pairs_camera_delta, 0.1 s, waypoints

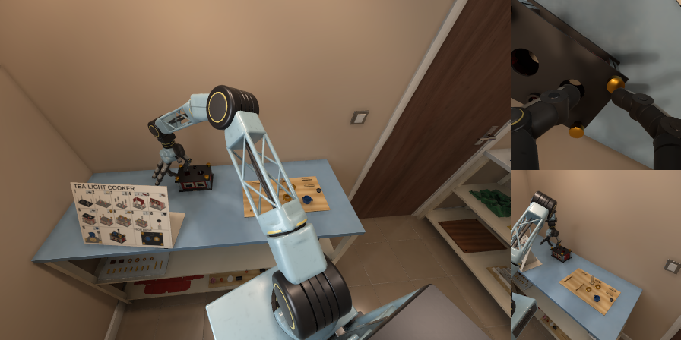R -410 6 1042, 1 71 70, -80 43 -42, 35, tips 0 -30 176, 30 124 157, 0 28 178, -30 122 159. Base. Camera 1759, 0 -71 -70

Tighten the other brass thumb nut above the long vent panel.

position x=-13 y=+11 z=-3 rotation rx=-0.1 ry=+0.9 rz=+0.9 thumb thumb_x=+0 thumb_y=+0 thumb_z=+0 index index_x=+0 index_y=+1 index_z=+0 middle middle_x=+0 middle_y=-1 middle_z=+0 ring ring_x=+0 ring_y=+3 ring_z=-3 | base forward=+0 left=+0 turn_left=+0.0
